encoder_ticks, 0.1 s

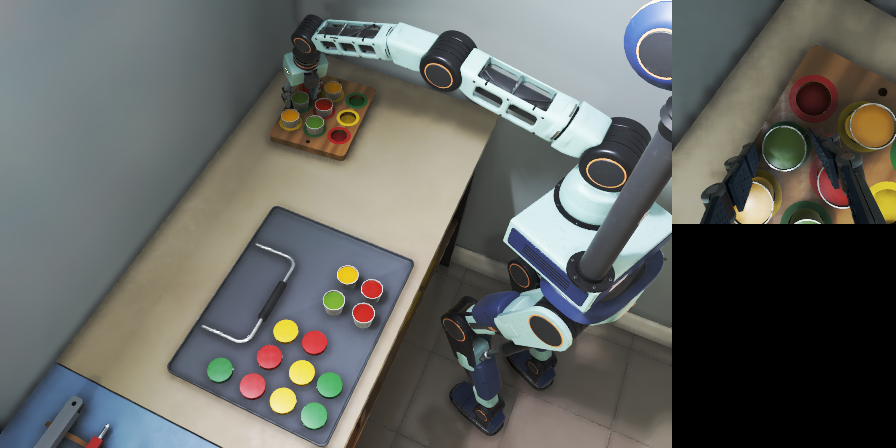R joints -21 75 -6 36 -5 54 36, 773 203 837, 30 -8 -95, -24 -97 0, 62. Torso joints 358. Base. Camera -281 912 2072, 45 -35 -82, -62 -79 0
1813,2899,1981,2457,1987,2665,2458,62,358,0,0,2048

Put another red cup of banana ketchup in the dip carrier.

1813,2893,1981,2460,1987,2669,2456,62,359,0,0,2048
